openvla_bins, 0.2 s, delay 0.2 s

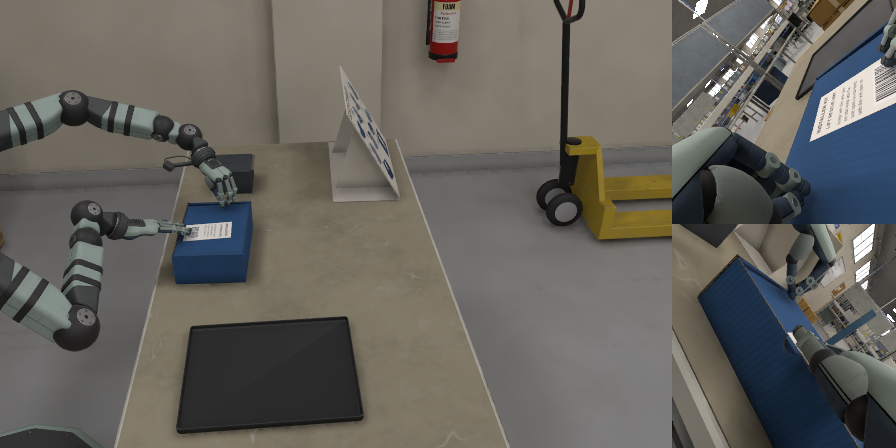R -432 62 1744, 27 75 60, 85 -47 21, 25, tips 48 87 62, 22 121 81, 4 128 87, -15 122 82. L -289 -54 1849, 24 93 26, -65 -5 76, 0, tips 12 -39 101, 20 -43 106, 4 -41 105, -10 -42 102. Base. Camera 975, -1 -86 -50

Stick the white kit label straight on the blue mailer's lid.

128 128 128 128 128 128 82 128 128 128 128 128 128 128 129 128 128 128 128 128 130 129 128 128 128 0 128 128 128 128 128 128 128 128 128 128 128 128 128 128 128
